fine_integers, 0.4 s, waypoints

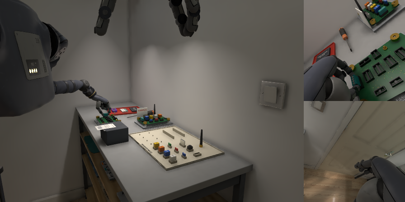R 398 -274 453, 0 0 -100, 100 0 0, 96, tips 15 -12 123, 21 106 124, 4 106 125, -13 107 122, -28 104 102. L 162 722 47, 3 0 -100, -93 -38 -3, 3, tips 15 -41 120, 14 -75 124, 7 -45 63, -11 -43 56, -22 -42 51. Base. Camera 389 -574 414, 6 97 -21, 100 -6 0
39840,-27361,45307,-22204,-22193,-49,9600,1495,-1205,12306,2111,10565,12424,395,10632,12533,-1254,10668,12163,-2814,10436,10223,16232,72207,4726,-25901,17411,-340,344,1455,-4120,11961,1417,-7465,12378,680,-4464,6283,-1054,-4258,5562,-2200,-4206,5100,0,0,0

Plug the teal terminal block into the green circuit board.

39827,-27393,45235,-22202,-22195,-54,9600,1492,-1200,12307,2112,10562,12425,393,10631,12533,-1256,10666,12164,-2815,10434,10224,15984,72254,3199,-26051,17487,-266,0,2178,-7733,9597,2641,-1652,9172,683,-4444,6330,-1077,-4287,5528,-2156,-4201,5098,2,0,-2
